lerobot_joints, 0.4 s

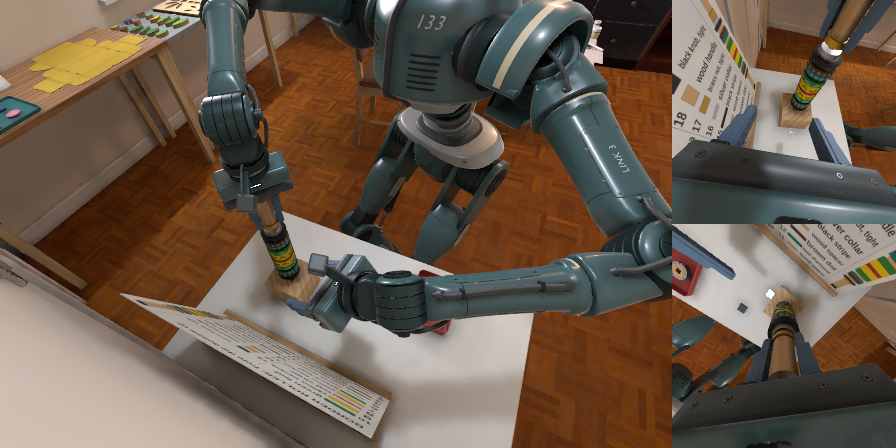R joints 111 -3 -116 68 -59 75 166, 489 59 278, 0 0 -100, 97 -24 0, 29. L joints 56 63 -65 101 114 -47 127, 497 189 221, 27 -75 -61, -94 -34 -1, 74. Torso joints 374. Base. Camera 580 454 728, -31 -53 -79, -80 59 -8
{"right_j1.pos": 111.4, "right_j2.pos": -3.5, "right_j3.pos": -115.9, "right_j4.pos": 68.3, "right_j5.pos": -59.1, "right_j6.pos": 74.9, "right_j7.pos": 166.2, "right_grip.pos": 27, "left_j1.pos": 56.1, "left_j2.pos": 63.4, "left_j3.pos": -65.3, "left_j4.pos": 100.7, "left_j5.pos": 113.7, "left_j6.pos": -47.0, "left_j7.pos": 127.4, "left_grip.pos": 67, "t1.pos": 374.3, "forward.pos": 0.0, "left.pos": 0.0, "turn_left.pos": 0.0}

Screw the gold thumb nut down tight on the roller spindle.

{"right_j1.pos": 111.0, "right_j2.pos": -3.5, "right_j3.pos": -115.9, "right_j4.pos": 68.3, "right_j5.pos": -59.5, "right_j6.pos": 74.8, "right_j7.pos": 164.3, "right_grip.pos": 36, "left_j1.pos": 56.1, "left_j2.pos": 63.4, "left_j3.pos": -65.3, "left_j4.pos": 100.6, "left_j5.pos": 113.7, "left_j6.pos": -47.0, "left_j7.pos": 127.3, "left_grip.pos": 67, "t1.pos": 374.2, "forward.pos": -0.1, "left.pos": -0.1, "turn_left.pos": 0.0}
